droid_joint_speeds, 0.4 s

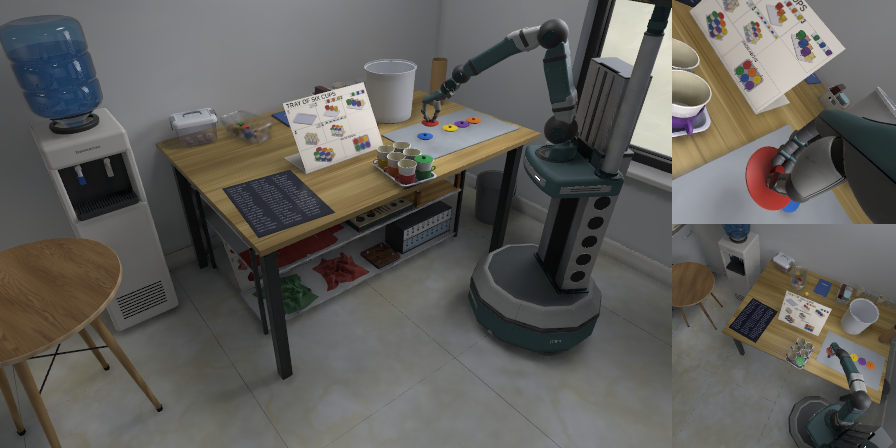R joints 37 11 116 17 -1, 485 -300 899, -1 0 -100, 81 -59 0, 8, tips 15 34 124, 21 57 125, 4 57 125. Torso joints 477. Base. Camera 919 1623 1678, 0 -83 -56, -100 3 -4

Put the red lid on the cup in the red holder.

[-0.54, -0.02, 0.04, -0.02, 0.00, 1.00, 0.000, 0.000, 0.000, 0.000, 0.000, 0.000, 0.000, 0.000, 0.000, 0.000, 0.000, 0.000, 0.000]
